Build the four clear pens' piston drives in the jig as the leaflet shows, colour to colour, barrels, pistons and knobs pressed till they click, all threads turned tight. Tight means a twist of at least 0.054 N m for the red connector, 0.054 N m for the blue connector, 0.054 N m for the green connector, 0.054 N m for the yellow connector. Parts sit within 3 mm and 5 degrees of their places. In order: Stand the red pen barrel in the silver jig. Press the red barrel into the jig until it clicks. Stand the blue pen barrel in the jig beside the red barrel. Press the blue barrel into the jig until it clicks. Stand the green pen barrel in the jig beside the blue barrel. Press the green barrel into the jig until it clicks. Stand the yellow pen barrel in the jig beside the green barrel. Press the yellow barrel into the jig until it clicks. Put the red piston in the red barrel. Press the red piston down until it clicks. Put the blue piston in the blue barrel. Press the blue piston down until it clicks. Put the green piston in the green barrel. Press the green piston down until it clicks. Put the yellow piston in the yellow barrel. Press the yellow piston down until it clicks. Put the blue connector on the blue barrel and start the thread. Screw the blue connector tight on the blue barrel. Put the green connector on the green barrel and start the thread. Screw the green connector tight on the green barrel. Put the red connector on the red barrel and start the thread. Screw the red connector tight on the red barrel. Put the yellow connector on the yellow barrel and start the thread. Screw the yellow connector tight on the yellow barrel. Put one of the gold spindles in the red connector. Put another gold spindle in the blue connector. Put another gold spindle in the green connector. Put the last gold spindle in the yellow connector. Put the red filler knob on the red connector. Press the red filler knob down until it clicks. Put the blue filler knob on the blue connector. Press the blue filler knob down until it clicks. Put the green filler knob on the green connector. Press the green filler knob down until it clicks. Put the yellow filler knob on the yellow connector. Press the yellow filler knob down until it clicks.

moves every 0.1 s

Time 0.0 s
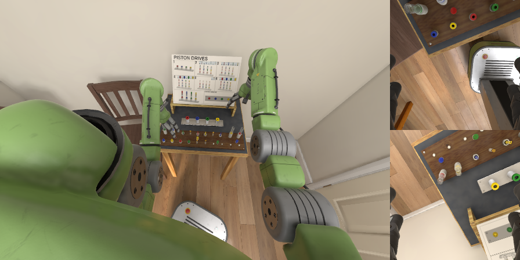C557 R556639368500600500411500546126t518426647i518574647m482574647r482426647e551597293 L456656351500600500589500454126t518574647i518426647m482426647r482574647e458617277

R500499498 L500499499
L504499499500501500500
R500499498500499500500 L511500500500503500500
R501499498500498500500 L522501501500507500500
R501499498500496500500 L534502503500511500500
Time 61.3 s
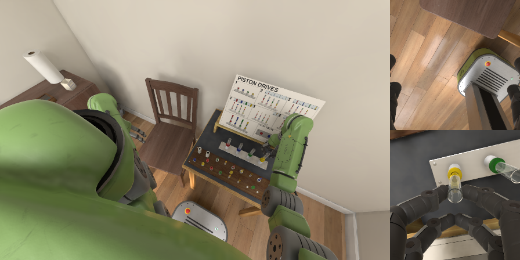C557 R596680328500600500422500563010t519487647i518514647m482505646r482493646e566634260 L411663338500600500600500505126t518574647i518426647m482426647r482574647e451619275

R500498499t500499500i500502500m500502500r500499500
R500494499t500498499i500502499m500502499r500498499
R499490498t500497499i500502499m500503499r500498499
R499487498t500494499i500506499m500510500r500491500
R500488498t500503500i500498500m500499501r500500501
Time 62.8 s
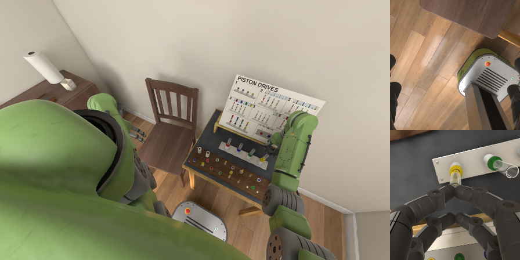C557 R597676328500600500422500563000t519494647i518506646m482507647r482493647e566633260 L412663338500600500600500505126t518574647i518426647m482426647r482574647e452619275

R500514497t500516491i500481490m500476487r500523487
R501517496t500530480i500463473m500459468r500541469
R502515497t500540468i500453455m500449449r500551450
R500514497t499537470m500451450r500550451
R500513496t499535471m500451451r500549452
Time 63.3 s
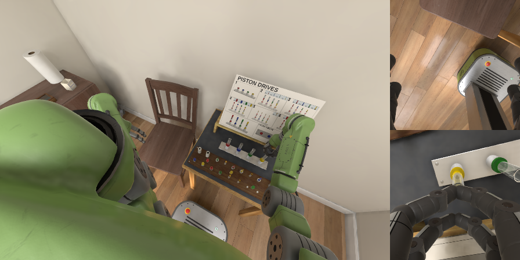C557 R597680328500600500422500563000t519498644i518506645m482504646r482496646e566634260 L412663338500600500600500505126t518574647i518426647m482426647r482574647e451619275

R500512496t499535472
R500515495m500451452
R500518495
R500520495
R500521495i500452456
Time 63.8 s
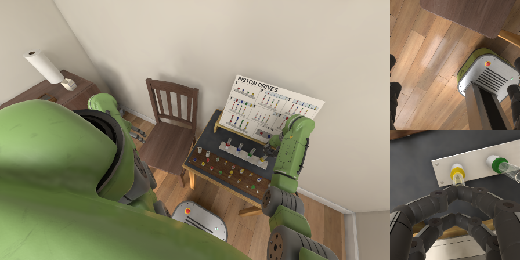C557 R598680329499600501422499563000t519499644i518507645m482504646r482496646e567634261 L412663339500600501600500505126t518574647i518426647m482426647r482574647e452619276

hold
hold
R500514497t500533474
R499508498
R499501499
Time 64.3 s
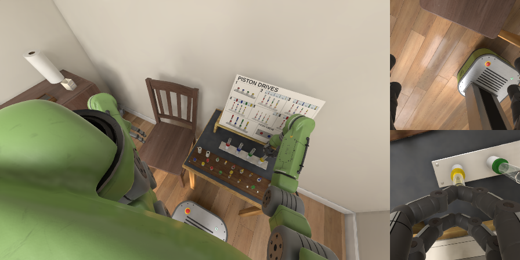C557 R598680328499600499422499563000t519498644i518507645m482504646r482496646e567634260 L412663338500600500600500505126t518574647i518426647m482426647r482574647e452619275

R498495499t499533474i500453457r500548453
R497489499501501499500t499524483i500462471m500461468r500539468
R492485497t499504496i500486492m500487491r500513491
R479487494501502499500t500488502i500507501m500509500r500491500
R465491492500504499500t500488502i500510502m500511501r500489501
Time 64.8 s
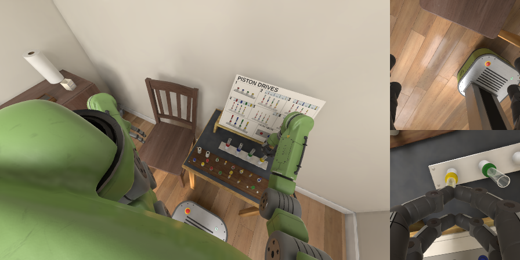C557 R591675326500600501424500565000t518492645i518507644m482507645r482493645e564634258 L411663338500600500600500505126t518574647i518426647m482426647r482574647e451619274

R455498490500505500500m500510501
R449506489500505500500t500495501
R448514489500505501500
R450520489500505501500
R456527490500505501500
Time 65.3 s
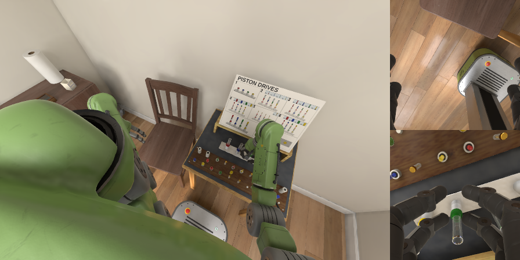C557 R567680321501600501430500571015t518484647i518516647m482516646r482485647e553640249 L411663338500600500600500505126t518574647i518426647m482426647r482574647e451619274

R464532491500505501500
R476532494500505501500
R487529496500504500500
R495523498500503500500
R499517498
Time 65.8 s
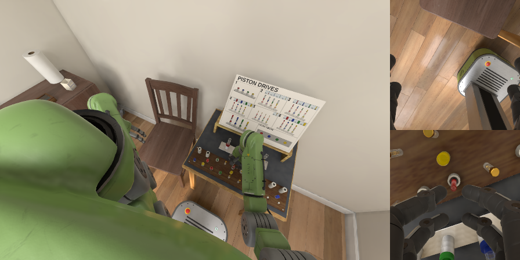C557 R555696319501600500436501577015t518484647i518516647m482516646r482485647e548645243 L412663338500600500600500505126t518574647i518426647m482426647r482574647e451619274

R501510499501501501500
R501506499
hold
hold
hold
R501500498
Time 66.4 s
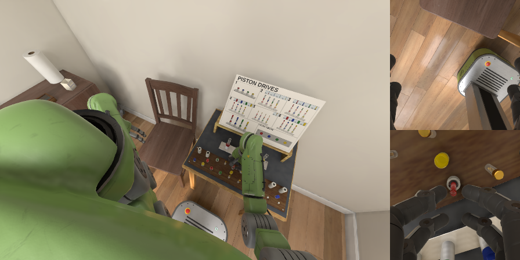C557 R555699319500600500436500577015t518484647i518516647m482516646r482485647e549646242 L411663338500600500600500505126t518574647i518426647m482426647r482574647e451619274

R501501498t500503500i500497500m500498500r500503500
R501502498t500505500i500495500m500495500r500505500
Rt500505500i500495500r500505500
Rt500505500i500494500m500495500r500506500
Rt500505500i500494500m500495500r500506500
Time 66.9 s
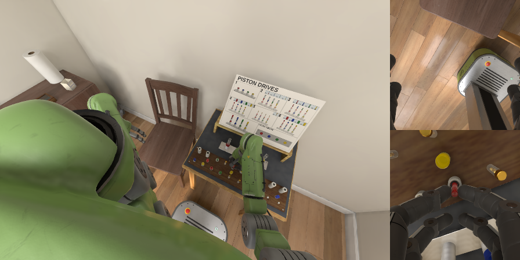C557 R556700319500600500436500577004t518490647i518511647m482511646r482490647e549646242 L411663338500600500600500505126t518574647i518426647m482426647r482574647e451619274

Rt500505500i500494500m500495500r500506500
Rt500500499i500499499m500495500
Rt500503499i500496498m500499500r500502499
Rt500506497i500491496m500495497r500506497
hold
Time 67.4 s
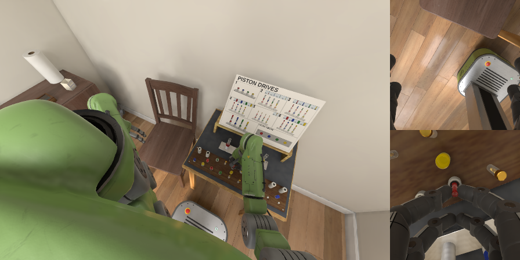C557 R555700319500600500436500577002t518491647i518510647m482507646r482494647e549646242 L411663338500600500600500505126t518574647i518426647m482426647r482574647e451619274

hold
hold
R500492499
R500484499
R500471502
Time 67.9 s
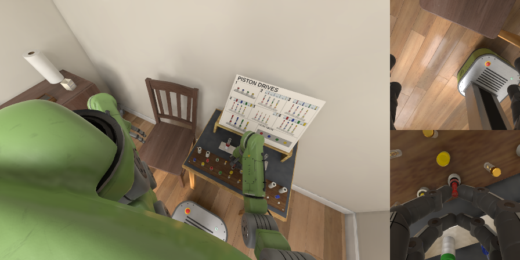C557 R555695319500600500436500577002t518491647i518509647m482507646r482495646e549645242 L411663338500600500600500505126t518574647i518426647m482426647r482574647e451619274

R500461505
R499453513
R497452522
R496456532
R495463539
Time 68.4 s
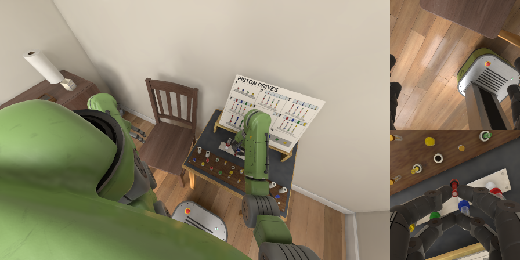C557 R554672331500600501436499577002t518491647i518509647m482507646r482495646e549637256 L412663338500600500600500505126t518574647i518426647m482426647r482574647e451619275

R495473542
R495481542
R496490537
R496498530
R498504520
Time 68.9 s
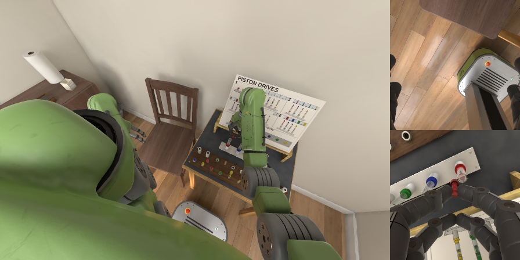C557 R551666350500600499436500577002t518491647i518509647m482507646r482495646e549625275 L412663338500600500600500505126t518574647i518426647m482426647r482574647e452619274

R499507511
R500507504
R500505500
hold
Re499495500
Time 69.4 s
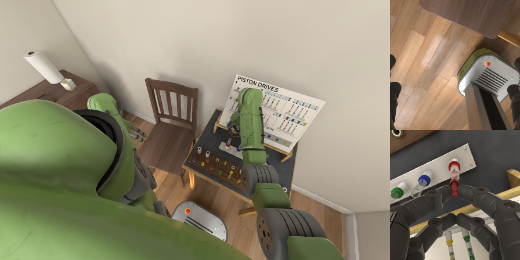C557 R551668353500600500436500577002t518491647i518509647m482507646r482495646e548624277 L411663338500600500600500505126t518574647i518426647m482426647r482574647e451619274

hold
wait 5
R501499498
hold
hold
hold
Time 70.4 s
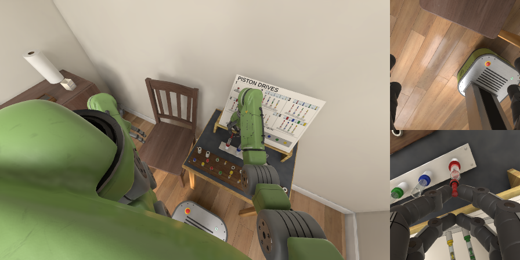C557 R551668352500600500436500577002t518491647i518509647m482507646r482495646e549624277 L411663338500600500600500505126t518574647i518426647m482426647r482574647e451619274

R498505498
R496510497
R497512497
R500511498
R501511498
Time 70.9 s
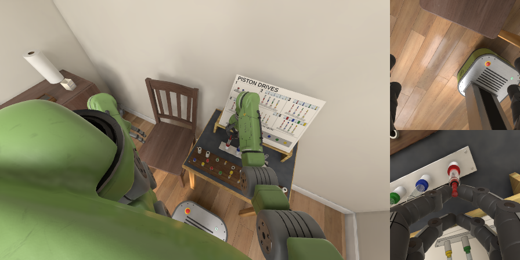C557 R550673352500600500436500577002t518491647i518509647m482507646r482495646e548625276 L412663338500600500600500505126t518574647i518426647m482426647r482574647e452619274

R501512499
R501511498
R501508499t500504499i500494498m500497499r500504499
R501506499t500501499i500498499m500499499r500501499
R500503499t500499500i500501500m500501500r500499500
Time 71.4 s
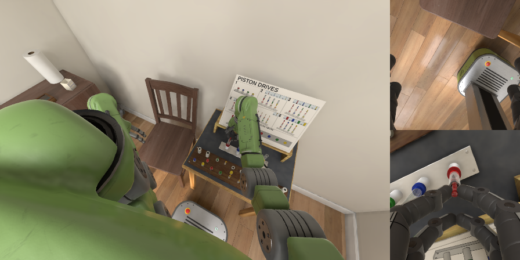C557 R550679352500600500436500577003t518491647i518510647m482508646r482494647e548626275 L411663338500600500600500505126t518574647i518426647m482426647r482574647e451619274

Rt500499500i500501500m500501500r500498500
Rt500498500i500502500m500502500r500498500
Rt500497500i500502500m500503500r500497500
Rt500495500i500505500m500506500r500493500
Ri500504499r500493500
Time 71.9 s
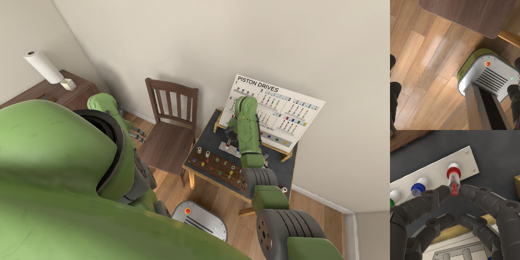C557 R550679352500600500436500577008t518488647i518512647m482510646r482492646e548626275 L411663338500600500600500505126t518574647i518426647m482426647r482574647e451619274

hold
hold
R500496498t500500499
R500493498t500504499i500497500m500498500r500503500
R500492499t500506499i500495500m500496500r500505500
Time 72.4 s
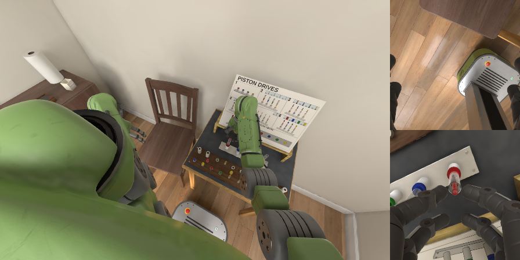C557 R550678352500600501436500577014t518485646i518515646m482514646r482486646e548626275 L411663338500600500600500505126t518574647i518426647m482426647r482574647e451619274

R500492499t500505500
Rt500504500i500495500m500496500r500505500
Rt500504500i500495500m500496500r500505500
R501503498t500504500i500495500m500496500r500505500
R501506498t500504500i500495500m500496500r500504500
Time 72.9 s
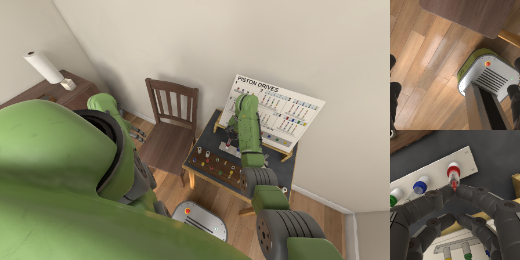C557 R550676352500600501436500577001t518492646i518509647m482509646r482492647e548626275 L412663338500600500600500505126t518574647i518426647m482426647r482574647e451619274

R501507497t500503500i500496500m500496500r500503500
R501507497t500505498i500490496m500492497r500509496
R501508497i500490495
R501509497m500493496
Rt500504499r500509496
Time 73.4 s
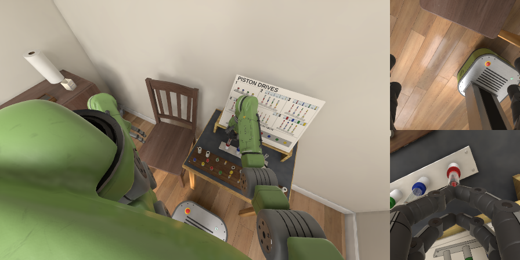C557 R551678353499600501436499577000t518496645i518506646m482507646r482495647e549626276 L412663338500600500600500505126t518574647i518426647m482426647r482574647e452619275

Rt500505498i500491496m500491496r500510495
Rt500503499i500492497m500493497r500508496
Ri500491497
R501507497
R500501497
R500495498499499499500
